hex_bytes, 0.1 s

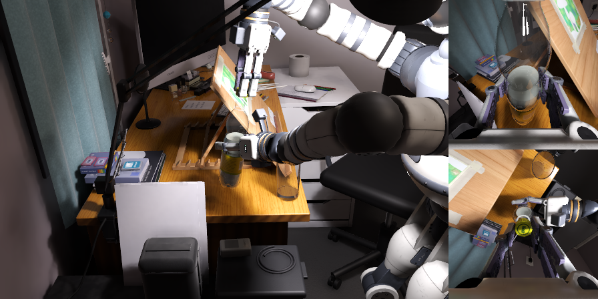R 31 295 897, -18 98 -4, 45 4 -89, 30. L -3 448 899, -56 32 77, 83 16 53, 54. Camera 608, -2 46 89, 100 5 0

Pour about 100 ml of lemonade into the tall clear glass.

8048087EC800800800D557FA80680A7DF81A84498D
